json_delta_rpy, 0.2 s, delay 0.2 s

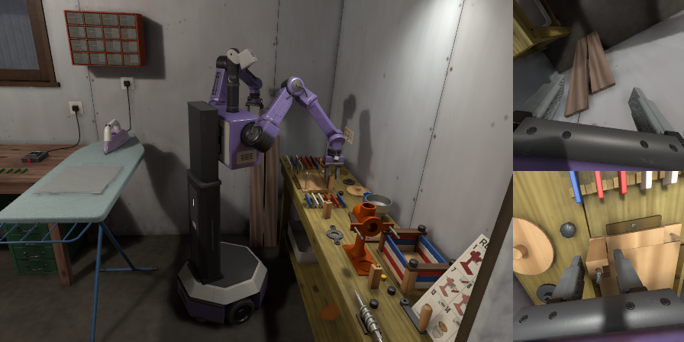R 466 -317 81, 0 -2 -100, -91 41 -1, 44. L 425 431 243, 0 0 -100, -46 89 0, 94. Base. Camera -700 -1513 760, 47 80 -38, 87 -50 4

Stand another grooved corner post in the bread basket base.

{"right": {"position": {"x": 0.2, "y": -0.2, "z": 29.3}}}
